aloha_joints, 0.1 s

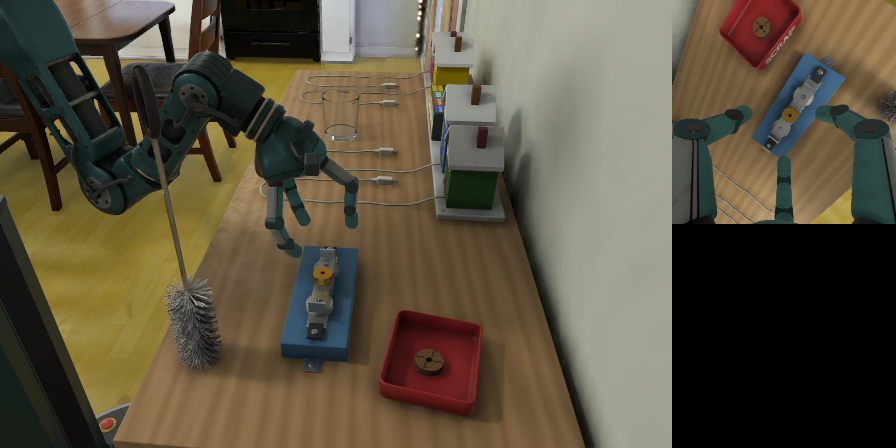R joints 36 15 125 12 -84 164, 463 -245 146, 26 -18 -95, -92 25 -30, 84, tips 0 -51 152, 43 25 153, -43 25 152. Torso joints 845. Base. Camera 359 -867 584, 17 81 -57, 98 -22 -1
[0.620, 0.269, 2.183, 0.214, -1.464, 2.857, 0.57, 0.000, -0.051, 0.152, 0.043, 0.025, 0.153, -0.043, 0.025, 0.152, 0.845, 0.000, 0.000, 0.000]

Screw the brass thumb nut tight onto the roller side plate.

[0.638, 0.166, 2.288, 0.267, -1.314, 2.784, 0.57, 0.000, -0.051, 0.152, 0.044, 0.025, 0.153, -0.044, 0.025, 0.152, 0.845, 0.000, 0.000, 0.000]
